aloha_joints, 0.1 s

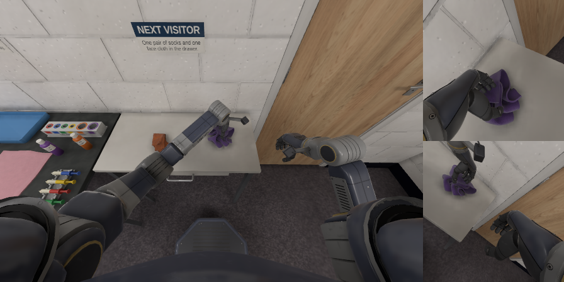R joints 94 40 -84 126 41 -84 9, 397 -287 954, 0 0 -100, 99 10 0, 39, tips 15 20 124, 21 74 125, 4 74 125, -13 74 122, -27 77 109. L joints -10 49 -41 59 15 -74 31, 575 -65 862, -14 4 -99, -96 26 14, 50, tips 15 -14 124, 21 -79 125, 4 -80 125, -13 -79 122, -28 -81 109. Torso joints 609. Base. Head 0 55. Camera 105 -2 1460, 57 0 -82, 0 -100 0
[-0.175, 0.851, -0.710, 1.037, 0.268, -1.287, 0.533, 0.52, 0.015, -0.014, 0.124, 0.021, -0.079, 0.125, 0.004, -0.080, 0.125, -0.013, -0.079, 0.122, -0.028, -0.081, 0.109, 1.639, 0.698, -1.457, 2.194, 0.720, -1.465, 0.165, 0.41, 0.015, 0.020, 0.124, 0.021, 0.074, 0.125, 0.004, 0.074, 0.125, -0.013, 0.074, 0.122, -0.027, 0.077, 0.109, 0.609, 0.000, 0.000, 0.000, 0.001, 0.961]

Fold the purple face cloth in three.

[-0.173, 0.836, -0.708, 1.018, 0.266, -1.253, 0.529, 0.42, 0.015, -0.020, 0.124, 0.021, -0.074, 0.125, 0.004, -0.075, 0.125, -0.013, -0.074, 0.122, -0.028, -0.076, 0.109, 1.640, 0.698, -1.458, 2.194, 0.720, -1.465, 0.165, 0.41, 0.015, 0.019, 0.124, 0.021, 0.074, 0.125, 0.004, 0.074, 0.125, -0.013, 0.074, 0.122, -0.027, 0.077, 0.109, 0.609, 0.000, 0.000, 0.000, 0.001, 0.960]
